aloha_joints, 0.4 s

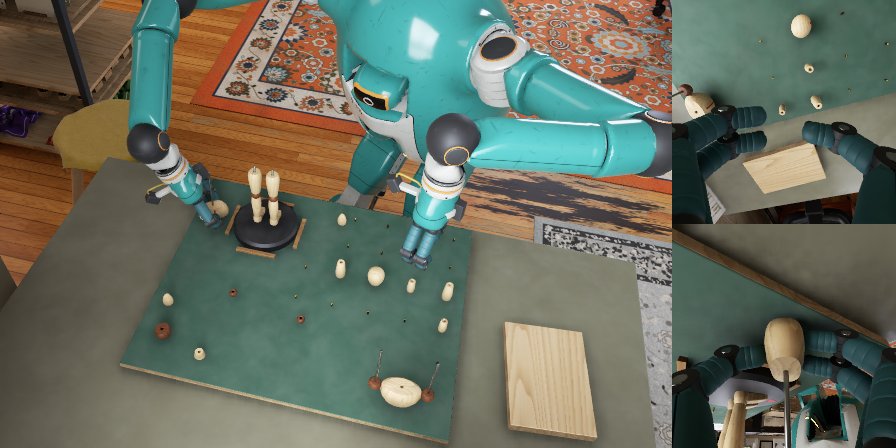R joints 120 44 -112 72 138 -71 152, 516 -92 21, -38 19 -91, -45 -89 0, 27, tips 0 -22 130, 12 23 131, -12 22 131. L joints 97 100 -58 119 -74 93 -124, 420 341 195, 1 1 -100, -98 -18 -1, 28, tips 0 23 129, 12 -22 131, -12 -22 131. Torso joints 390. Base. Camera 1025 646 990, -51 -42 -75, -68 73 5
[1.701, 1.745, -1.006, 2.080, -1.286, 1.631, -2.163, 0.22, 0.000, 0.023, 0.129, 0.012, -0.022, 0.131, -0.012, -0.022, 0.131, 2.086, 0.762, -1.960, 1.248, 2.403, -1.238, 2.649, 0.21, 0.000, -0.022, 0.130, 0.012, 0.023, 0.131, -0.012, 0.022, 0.131, 0.390, 0.000, 0.000, 0.000]

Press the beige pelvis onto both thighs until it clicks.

[1.701, 1.745, -1.006, 2.080, -1.286, 1.631, -2.163, 0.22, 0.000, 0.023, 0.129, 0.012, -0.021, 0.131, -0.012, -0.022, 0.131, 2.086, 0.761, -1.960, 1.246, 2.404, -1.240, 2.648, 0.19, 0.000, -0.021, 0.128, 0.012, 0.020, 0.130, -0.012, 0.019, 0.130, 0.390, 0.000, 0.000, 0.000]
